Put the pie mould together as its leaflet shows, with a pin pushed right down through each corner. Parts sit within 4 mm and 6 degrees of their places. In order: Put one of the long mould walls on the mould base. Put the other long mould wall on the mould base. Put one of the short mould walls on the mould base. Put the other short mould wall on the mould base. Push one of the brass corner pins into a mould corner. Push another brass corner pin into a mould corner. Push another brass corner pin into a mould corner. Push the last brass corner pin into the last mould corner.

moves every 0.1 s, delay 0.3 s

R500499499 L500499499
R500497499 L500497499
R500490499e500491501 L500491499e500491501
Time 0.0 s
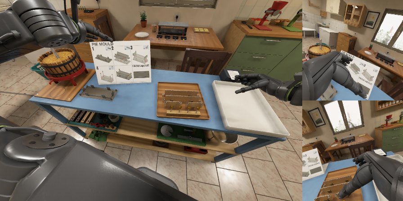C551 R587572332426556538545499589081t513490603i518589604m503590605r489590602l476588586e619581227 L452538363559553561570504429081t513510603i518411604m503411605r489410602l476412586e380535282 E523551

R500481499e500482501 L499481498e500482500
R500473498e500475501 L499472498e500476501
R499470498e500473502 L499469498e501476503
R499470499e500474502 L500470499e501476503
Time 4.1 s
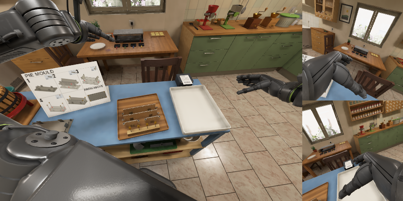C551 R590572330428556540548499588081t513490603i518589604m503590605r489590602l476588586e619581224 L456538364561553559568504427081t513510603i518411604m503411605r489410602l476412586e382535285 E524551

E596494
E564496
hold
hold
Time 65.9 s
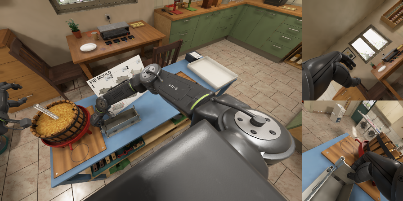C555 R421655314501600501416501446000t512533604i519543606m504543605r491536547l482535543e502573328 L373578315471561573522579443032t513483605i520438606m505439605r492466555l482467550e376558196 E469555

R501506501499500501500
R502506501498500504500
R503506501497500506500
R504506501496500507500i499492497m500494496
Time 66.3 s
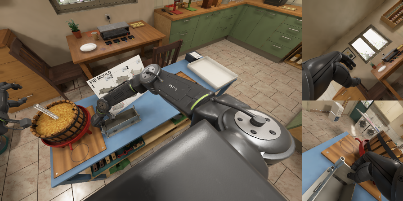C555 R421657314500600501415501448000t512533604i519543606m504543605r491536547l482535543e502573328 L373578315471561573522579443032t513483605i520438606m505439605r492466555l482467550e376558196 E469555

R504506501496500508500
R504506501496501507500
R503506500497500506500
R502507500498500504500
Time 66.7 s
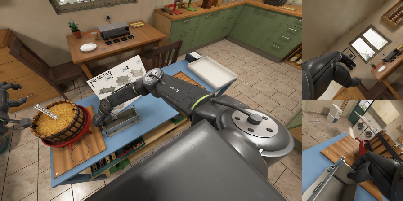C555 R421659314495600498415494448000t512533604i519542606m504543605r491536547l482535543e506579328 L373578315471561573522579443032t513483605i520438606m505439605r492466555l482467550e376558196 E469555

R501507500e500509496
R501506499
R500505499501500499500
R500505498502500497500
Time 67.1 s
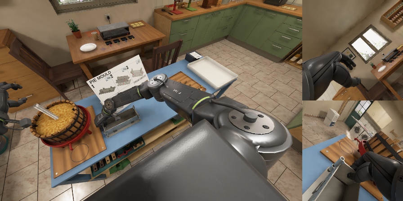C555 R422662314488599494415486448000t512533604i520542606m504543605r491536547l482535543e509585327 L373578315471561573522579443032t513483605i520438606m505439605r492466555l482467550e376558196 E469555

R500505498502500496500
R502498499500500501500
R502495500499500502500
hold
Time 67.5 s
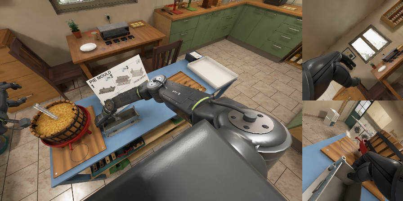C555 R421663315488599494415487448000t512533604i520542606m504543605r491536547l482535543e508585326 L373578315471561573522579443032t513483605i520438606m505439605r492466555l482467550e376558196 E469555

hold
hold
hold
R501501499501500499500
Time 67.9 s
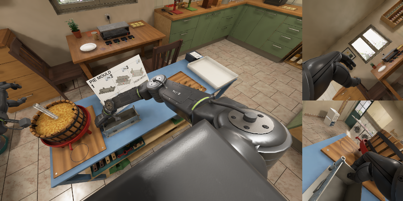C555 R422663314488599494415487449000t512533604i520542606m504543605r491536547l482535543e509585326 L373578315471561573522579443032t513483605i520438606m505439605r492466555l482467550e376558196 E469555

R501503499501500498500
R501504498501500497500
R500503498501500497500
hold
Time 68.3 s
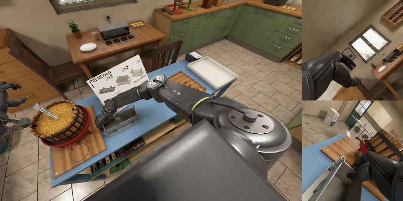C555 R422663315489599494415487449000t512533604i520542606m504543605r491536547l482535543e508585326 L373578315471561573522579443032t513483605i520438606m505439605r492466555l482467550e376558196 E469555

R501500499
hold
hold
R501501499t500508497i499496498m500497499
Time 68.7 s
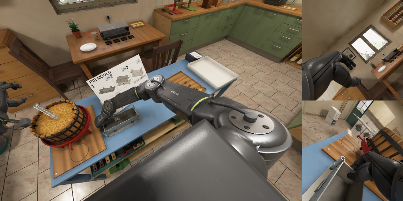C555 R421665314492600496415491448000t512532604i520542606m504543605r491536547l482535543e506584325 L373578315471561573522579443032t513483605i520438606m505439605r492466555l482467550e376558196 E469555

R501502499t500501500i500501500m500499500
Rt500499500m500501500
R502499499t500499500i500502501m500502500
R503486500t500498500i500502501m500503500
R507472502500502500500t500498500i499503500m500503500
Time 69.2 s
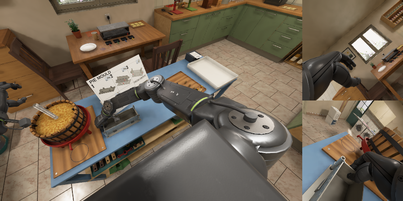C555 R421665314492600496415491448000t512531605i520543606m504543605r491536547l482535543e506584325 L373578315471561573522579443032t513483605i520438606m505439605r492466555l482467550e376558196 E469555

R518464506500504500500t500492500i499511500m500509500r500500502l500500502
R531464511501507499500t501487500i500515500m500514500r500499503l500499502e524454528
R547469518501509499500i501516499m501514500l501498505e534451528
R561475523500511498500t500493500i501510499r500499505l500499503e545453526
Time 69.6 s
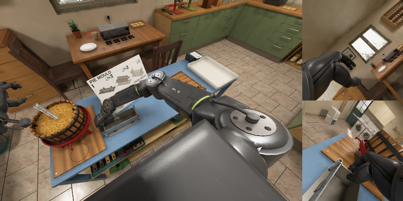C555 R423659315492600496414491449005t512529605i519546607m504546605r491536547l482535543e508581328 L373578315471561573522579443032t513483605i520438606m505439605r492466555l482467550e376558196 E469555

R570481527499511498500t500498500i500504499e553461521
R574485528499510498500r500500503l500500501
R575487529500509498500r500500502l501500501
R575489528500509498500
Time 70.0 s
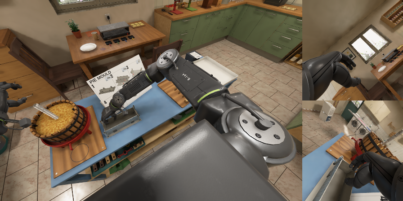C555 R439649321493600498409493459032t513517605i520562606m505561605r491534552l482533547e519564338 L373578315471561573522579443032t513483605i520438606m505439605r492466555l482467550e376558196 E469555

R575490528500509498500l500500501
R574491528500509499500r500500501l500500501e587510487
R575492529500508499500l500500501e588517478
R577493530500508498500l501500501e582515471
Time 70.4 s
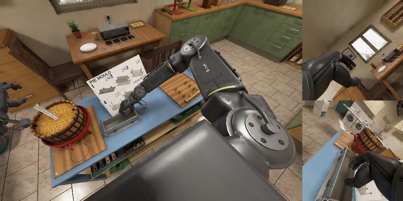C555 R465645332494600499405494471032t513517605i520562606m505561605r491534554l482533548e541554342 L373578315471561573522579443032t513483605i520438606m505439605r492466555l482467550e376558196 E469555

R577493530500508498500r500499501e571507467
R576494530500509498500e560502466
R575494530500509498500l500500501e552499465
R575495530500509498500e543498467
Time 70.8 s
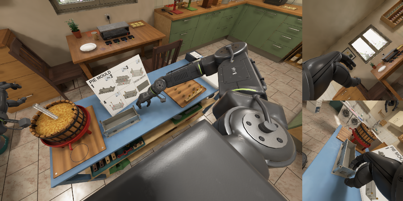C555 R490642342495600500402495481032t513517605i519562606m505561605r491534555l482533549e571557335 L373578315471561573522579443032t513483605i520438606m505439605r492466555l482467550e375558196 E469555

R576495530500508498500e536497468
R576496530500508499500
R576496529500509499500
R576497530500510498500
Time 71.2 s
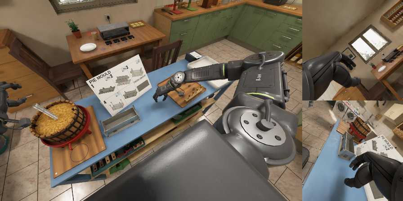C555 R516640353496600500400496491032t513517605i519562606m505561605r491533556l482533550e591557323 L373578315471561573522579443032t513483605i520438606m505439605r492466555l482467550e375558196 E469555

R575498530500510498500
R574500529500510498500
R569504527500511498500
R562509524500511498500
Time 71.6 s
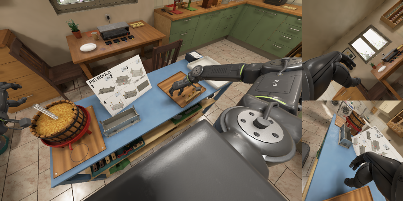C555 R539639362497600500400497501032t513517605i519562606m505561605r491533556l482533550e600556314 L373578315471561573522579443032t513483605i520438606m505439605r492466555l482467550e375558196 E469555

R548515518500510498500
R532519512501507498500
R517519506
R507515502501502499500
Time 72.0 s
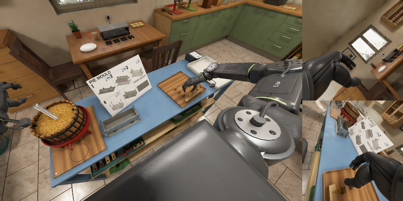C555 R566641373499600500401499515032t513517605i519562606m505561605r491533556l482533550e601556311 L373578315471561573522579443032t513483605i520438606m505439605r492466555l482467550e375558196 E469555

R502509499
hold
hold
R500499499
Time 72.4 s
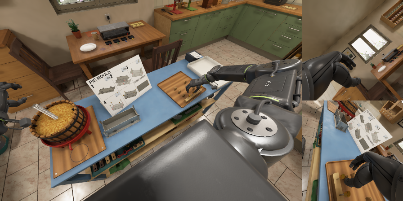C555 R572646375500600500402500520032t513517605i519562606m505561605r491533556l482533550e599558314 L373578315471561573522579443032t513483605i520438606m505439605r492466555l482467550e375558196 E469555

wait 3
R499499499
R498499498
hold
hold
R500499499
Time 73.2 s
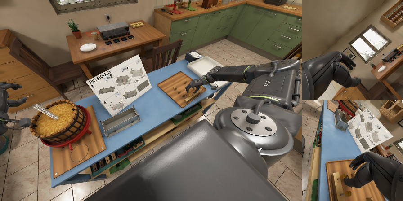C555 R572648375500600500402500520032t513517605i519562606m505561605r491533556l482533550e599559315 L373578315471561573522579443032t513483605i520438606m505439605r492466555l482467550e375558196 E469555

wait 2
R500504500499500500500t500506500i500494500m500496501
R501510501
R501517501m500495500
R500521500t500505500i500494500m500494500
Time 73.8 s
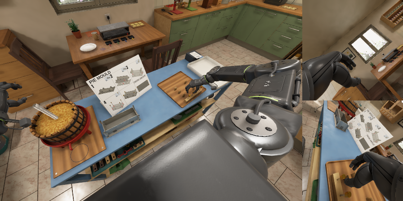C555 R572647375500600500402500520032t513517605i519562606m505561605r491533556l482533550e599559315 L373578315471561573522579443032t513483605i520438606m505439605r492466555l482467550e375558196 E469555

R500521499t500504500i500494500m500494500
R500517499t500504500i500494500m500494500
R500510498t500505500i500494500m500494500
R500504498t500505500i500494500m500494500
